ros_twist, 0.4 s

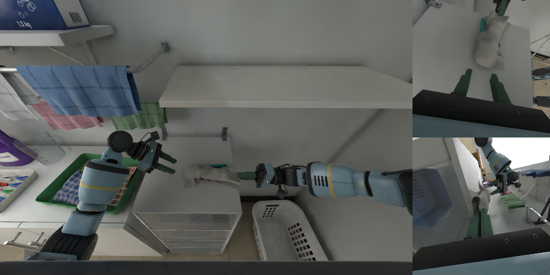R 460 -137 893, 4 100 -6, -1 6 100, 3. L 483 138 932, 4 -70 -71, -100 -5 0, 40. Base. Head 0 43. Camera 153 0 1397, 73 0 -68, 0 -100 0

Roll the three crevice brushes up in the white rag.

right_twist: {linear: {x: 0.000, y: 0.000, z: 0.000}, angular: {x: 0.00, y: 0.00, z: 0.00}}
right_gripper: {position: 0.000}
left_twist: {linear: {x: -0.001, y: 0.012, z: -0.003}, angular: {x: -0.01, y: 0.00, z: -0.11}}
left_gripper: {position: 0.040}
cmd_vel: {linear: {x: 0.000, y: 0.000}, angular: {z: 0.000}}
head: {pan: 0.00, tilt: 0.00}
